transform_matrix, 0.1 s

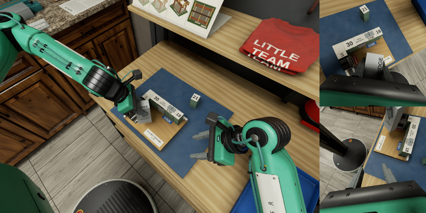R 516 -119 199, -29 50 -82, 86 50 1, 52. L 510 123 173, 38 -31 -87, -58 -81 4, 38. Base. Camera 344 -157 691, 35 39 -85, 69 -72 -5
right matrix: -0.415 0.863 -0.288 0.516 0.703 0.505 0.501 -0.119 0.577 0.005 -0.816 0.199; gripper: 0.052
left matrix: 0.719 -0.580 0.383 0.510 -0.491 -0.814 -0.311 0.123 0.492 0.036 -0.870 0.173; gripper: 0.038
base: 0.000 0.000 0.000

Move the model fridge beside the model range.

right matrix: -0.415 0.863 -0.288 0.516 0.704 0.505 0.500 -0.119 0.577 0.005 -0.817 0.199
left matrix: 0.797 -0.453 0.401 0.501 -0.378 -0.890 -0.254 0.141 0.472 0.051 -0.880 0.178; gripper: 0.027
